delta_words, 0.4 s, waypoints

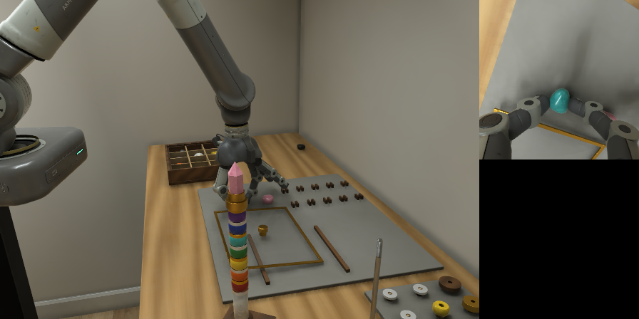R -14 454 937, 1 100 1, 82 -2 57, 22, tips 0 -25 176, 30 126 156, 0 21 176, -30 126 156. Base. Camera 486, -1 35 94, 100 3 0

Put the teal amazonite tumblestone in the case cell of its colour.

R up 12 tipaway 0 close 15t500506498i500500500m500493498r500500500 B500500500
